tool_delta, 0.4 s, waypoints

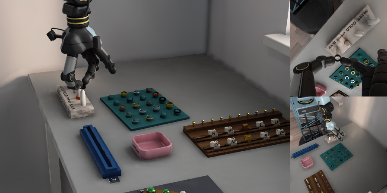R -178 520 1290, 2 100 3, 45 -4 89, 13, tips 0 -22 158, 30 118 163, 0 14 160, -30 118 163. Base. Camera 1390, 0 40 92, 100 0 0

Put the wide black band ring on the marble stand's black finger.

R500500534500500500496t500502499i500500500m500498499r500500500 B500500500
